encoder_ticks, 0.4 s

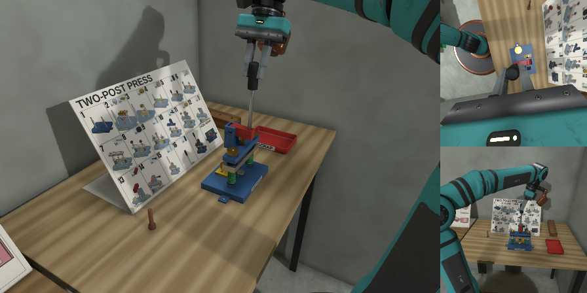R joints 57 -12 99 16 106 52, 338 -315 316, 9 34 -94, 96 -27 0, 23. Camera 245 383 530, 20 -84 -51, -97 -24 1
2693,1911,3173,2228,3258,2635,23

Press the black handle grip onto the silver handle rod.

2693,1908,3191,2224,3239,2630,1
